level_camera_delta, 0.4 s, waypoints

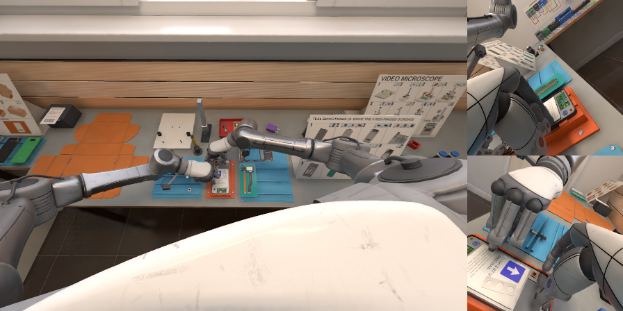R -80 708 364, -13 97 -18, -99 -14 -2, 2, tips 18 37 122, 19 64 123, 6 47 80, -11 43 71. L -89 706 273, 31 95 -1, -95 31 1, 0, tips 23 -48 87, 19 -52 134, 6 -47 80, -11 -44 71. Base. Head -18 60. Camera 744, 0 87 50, 100 0 0

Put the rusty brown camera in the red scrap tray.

R500507500500502500501t500499501i500501501m500500501r500500501 L500508500500500501500t500500500i499497501m500500500r500500500 B500500500 E501500
